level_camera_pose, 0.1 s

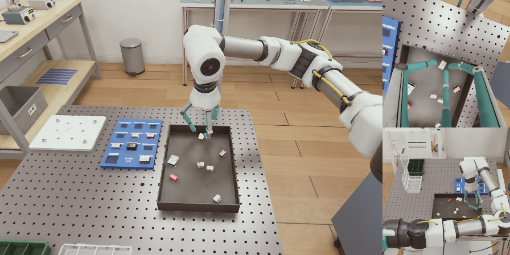R 47 538 574, 5 98 19, 96 1 -28, 26, tips 0 -36 199, 11 7 200, -9 4 200. Base. Camera 1482, 0 67 74, 100 -1 0
R512635393505598519596501472026t500500500i500500500m500500500 B500500500

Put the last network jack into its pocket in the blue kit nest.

R512640393504598519596501472026t500499500
